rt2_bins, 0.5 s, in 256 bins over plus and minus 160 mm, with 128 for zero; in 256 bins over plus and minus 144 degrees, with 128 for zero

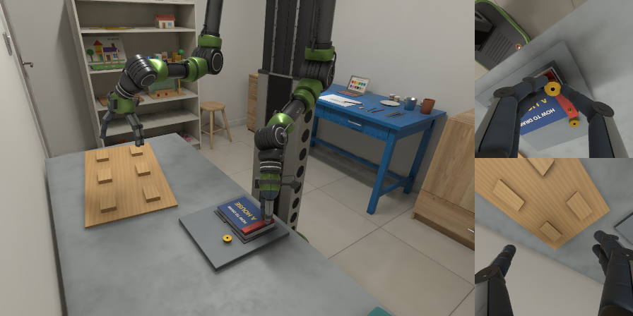R 579 -174 223, 19 5 -98, -47 88 -5, 122, tips 0 -70 146, 12 69 147, -12 69 147. L 391 310 66, -2 0 -100, 76 65 -1, 16, tips 0 17 145, 12 -17 146, -12 -15 146. Base. Camera 957 701 611, -65 -60 -46, -69 73 2

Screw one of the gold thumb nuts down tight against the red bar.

0 128 128 128 128 128 128 9 128 128 128 128 128 128 128 128 128 129 128 128 128 128 121 251 128 128 128 128 128 128 128 128 128 128 128 128
